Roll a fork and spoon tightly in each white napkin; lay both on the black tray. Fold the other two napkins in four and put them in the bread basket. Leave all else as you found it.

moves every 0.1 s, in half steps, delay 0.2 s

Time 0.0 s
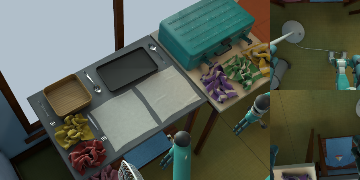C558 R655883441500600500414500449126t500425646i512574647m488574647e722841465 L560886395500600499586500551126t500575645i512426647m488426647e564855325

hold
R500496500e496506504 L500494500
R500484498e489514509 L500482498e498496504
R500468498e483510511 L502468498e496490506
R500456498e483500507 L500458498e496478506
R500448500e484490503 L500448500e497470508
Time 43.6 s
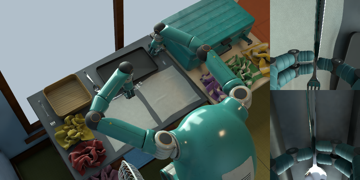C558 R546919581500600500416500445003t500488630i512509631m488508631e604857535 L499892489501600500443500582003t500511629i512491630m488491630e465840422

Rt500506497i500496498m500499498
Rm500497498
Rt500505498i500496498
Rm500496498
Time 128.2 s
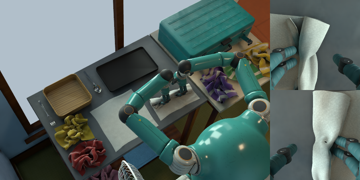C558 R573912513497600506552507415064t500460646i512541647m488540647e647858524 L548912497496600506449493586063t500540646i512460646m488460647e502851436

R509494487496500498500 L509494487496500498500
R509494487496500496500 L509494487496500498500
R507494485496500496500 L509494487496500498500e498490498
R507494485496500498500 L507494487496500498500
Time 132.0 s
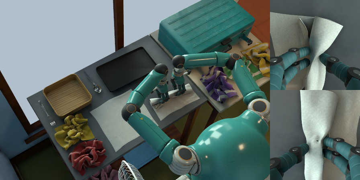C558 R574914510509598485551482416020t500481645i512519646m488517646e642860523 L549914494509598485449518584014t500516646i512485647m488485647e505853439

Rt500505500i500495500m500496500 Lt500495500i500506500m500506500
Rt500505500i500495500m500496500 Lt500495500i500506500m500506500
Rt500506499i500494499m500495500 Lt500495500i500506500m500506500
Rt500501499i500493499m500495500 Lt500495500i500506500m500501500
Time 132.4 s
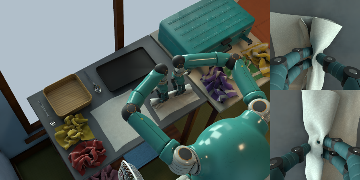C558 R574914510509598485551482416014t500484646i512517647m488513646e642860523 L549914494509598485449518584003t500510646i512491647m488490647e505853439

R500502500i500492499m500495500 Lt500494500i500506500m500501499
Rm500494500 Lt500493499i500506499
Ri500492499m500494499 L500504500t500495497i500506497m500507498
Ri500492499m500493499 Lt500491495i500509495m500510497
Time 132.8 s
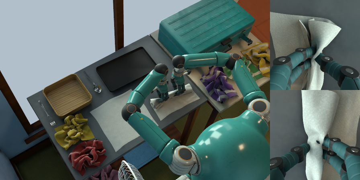C558 R573914510509598485551482416013t500482646i512515648m488510647e642860523 L549913494509598485449518584000t500507647i512493648m488491647e505853439

Rt500503499i500496499m500492499 Lt500492496i500509496
Rt500503499 Li500508497
Rt500505498i500494498m500496498
Rt500510497i500491497m500493496
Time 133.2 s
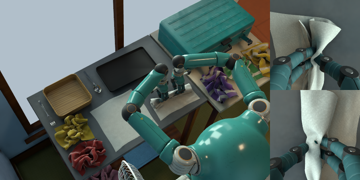C558 R574914510509598485551482416012t500480647i512512648m488507648e642860523 L550913494509598485449518584000t500506646i512494648m488493647e505853439

Rt500513495i500488496m500491495
Rt500514495i500488495m500490495
hold
Lt500493497m500507498
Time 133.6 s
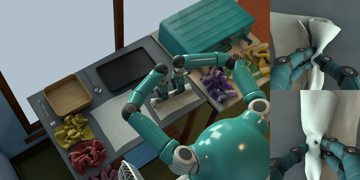C558 R574914510509598485551483416010t500481646i512510648m488506647e642860523 L550913494509598485449518584000t500506646i512494648m488494647e505853439

hold
Ri500490496
hold
hold
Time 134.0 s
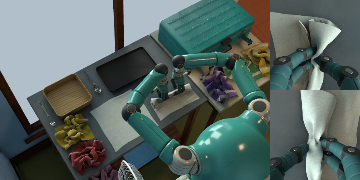C558 R573914510509598485551483416009t500482646i512510647m488505647e642860523 L550913494509598485449518584000t500506646i512494648m488494647e505853439

hold
hold
hold
hold
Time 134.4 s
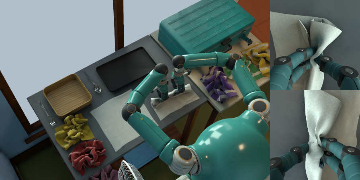C558 R573914510509598485551483416007t500482646i512509647m488505646e642860523 L550913494509598485449518584000t500506646i512494648m488494647e505853439

hold
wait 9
L500500500
hold
hold
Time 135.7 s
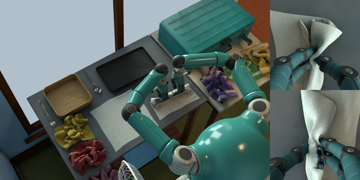C558 R574914510509598485551482416006t500483645i512508647m488504646e642860523 L550913494509598485449518584000t500505646i512494648m488494648e505853439

hold
Rt500510496i500493497m500494497 L500504500t500494497i500506497m500505497
Rt500502499i500503499m500504500 L498506502t500505499i500496499m500496499
Rt500490500i500517500m500520501 Lt500520501i500481500m500481500
R500500500502500502500t500483500i500520500m500525500 L500504500502500502500t500523500i500476499m500475500
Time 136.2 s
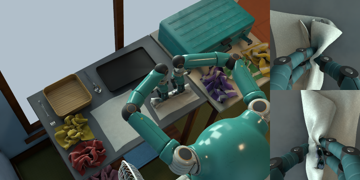C558 R574914510509598485551482416006t500483645i512508647m488504646e642860523 L550913494509598485449518584000t500505646i512494648m488494647e505853439

Rt500482500i500523500m500525500 Lt500524500i500476499m500476499
Rt500489500i500514500 L500498500i500485499m500486499
R500500500t500496500
R500500500502500500500i500502500m500503500 L498500500502500500500
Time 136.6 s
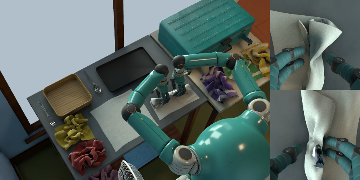C558 R573914510508599486551484416044t500468645i512529647m488528647e642860523 L550914494508599486449517584040t500529646i512472647m488471647e505853439

L500500500
R500498500 L500500500502500502500
hold
R500500500502500502500
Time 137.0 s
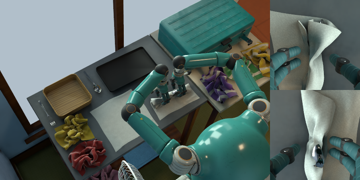C558 R573914510508599487551484415050t500466646i512533647m488533647e642860523 L549914495508599487449516584049t500534645i512467647m488467646e505853439

R500500500
R500498500 L500498500502500500500
R502494500504500502500 L500496498504500502500
R504490500506500502500 L498492498506500504500
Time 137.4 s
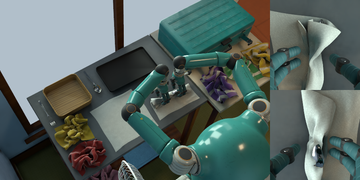C558 R574914510507599488551486415050t500466646i512533647m488533647e643859523 L549914495507599487449515584050t500534645i512467647m488467646e505853439

R506484502506498504500 L496484496506500504500
R508478505506500504500 L494478496506500502500
R510472505506500504500 L492472495508500503500
R512466507506500502500 L490466493508500505500
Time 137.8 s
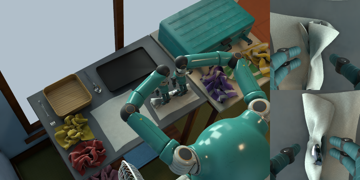C558 R574911510505600491552490415050t500466646i512533647m488533647e644858524 L549911494505599491448510585050t500534645i512467647m488467646e504852438

R513462507508500503500 L491462491506500504500
R515460509508500505500 L489460491506500504500
R517458509506500504500 L487458491506500504500
R515460507506500502500 L488462493506500502500
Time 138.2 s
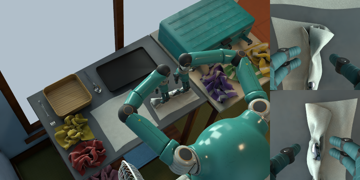C558 R577904512502600497552496415050t500466646i512533647m488533647e648854524 L547904493502600496448504585050t500534645i512467647m488467646e501848435

R510474505 L494476496
hold
hold
hold
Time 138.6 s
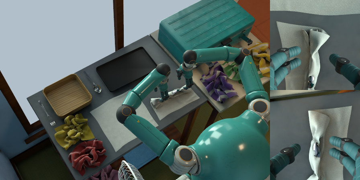C558 R580897513500600500552500415050t500466646i512533647m488533647e651850525 L545897491500600500448500585050t500534645i512467647m488467646e499843432

R511502487t500504500i500495500m500496500 L507502487t500496500i500504500m500504500
R522502476498500500500t500512500i500488500m500488500 L514502471t500488500i500512500m500512500
R533506466t500512500i500488500m500488500 L521506458498500500500i500512500
R537512463i500492500m500492500e530498502 L524510454t500489500i500511500m500511500
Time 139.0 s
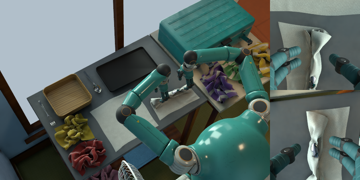C558 R581897512500600500552500415047t500467646i512531647m488532647e652850525 L546898490500600500448500585047t500532645i512469647m488469646e499843432

R535518463498500500500t500504499i500496499m500497499 L523516456t500497499i500503499m500502499
R531520468t500503500i500496500m500497500 L521518460498500500500t500498500i500503500m500502500
R524522472496500498500t500503499i500497499 L517522467496500498500t500498500m500501500
R520526475t500506498i500495499m500496499 L514524473t500494498i500505499m500504499
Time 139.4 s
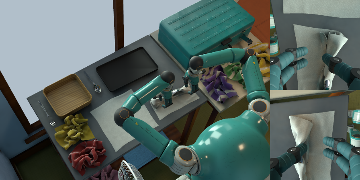C558 R588900504500600499552499415026t500478645i512521647m488522646e658851525 L550900480500600499448501585025t500521645i512480646m488479646e497844429

R516532481t500501500i500499500m500499500 L512530479t500499500i500501500m500500501
R511538485t500503499i500497499m500498499 L509536483t500497499i500503499m500503499
R507542488t500498502i500501501m500500501 L507544488t500502502i500499501m500500501e502516502
R505546492t500501500i500498500m500498500 L505546492t500499500i500502500m500502500
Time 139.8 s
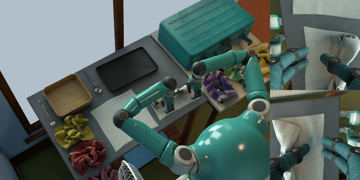C558 R592906499501600497552497415019t500482644i512518646m488519646e661854525 L553906474501600498448503585019t500518644i512482646m488481646e496847428

R502540496t500505499i500496499m500496499 L502540496t500502501i500499501m500500501
R500530498t500499500i500501500m500500501 L500528500
R498514500m500501501 L500514502
Rm500502501 Li500499500
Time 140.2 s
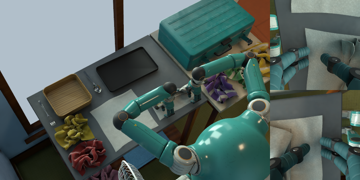C558 R593915498501600497552497415015t500484644i512516646m488517646e662858525 L554915473501600497448503585019t500519645i512483647m488482647e495851428

L500500500
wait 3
R500502500 L500502500
R500504500 L500504500
R500506500 L500506500
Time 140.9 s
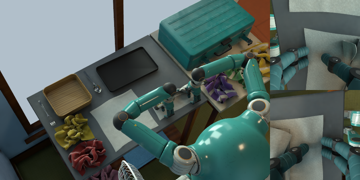C558 R593916498501600497552497415020t500481645i512518646m488518647e662859525 L554916473501600498448503585021t500520645i512482647m488482647e495852428

R502506500 L500506500
Rt500499501 L500508498
L500506498
hold
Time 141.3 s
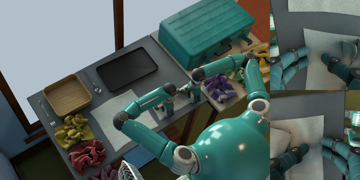C558 R593916498501600498552498415020t500481645i512518646m488518647e662860525 L554916473501600498448502585020t500519645i512482647m488482647e495852428

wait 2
Rt500504501i500496501m500494500 Lt500496501i500505500m500506500
hold
Rt500504500i500495500 Lt500496500i500505500
Rt500505500i500494500m500494500 Lt500495500i500505500m500506500
Rt500505500i500494500m500494500 L500506498t500495500i500505500m500506500
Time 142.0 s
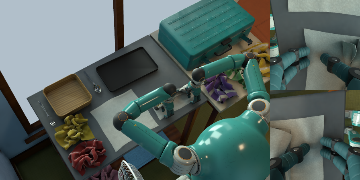C558 R593916498500600498552498415015t500483646i512516647m488515647e662859525 L554916473501600498448502585015t500517646i512484647m488485647e495852428

Ri500494500m500494500 Li500505500m500506500
Rt500505500i500494499m500494499 L500504498t500495500i500505500m500506500
Rt500505500i500494499m500494499 Lt500495500i500505500m500506500
R500504498i500494500m500494500 L500506498i500505500m500506500
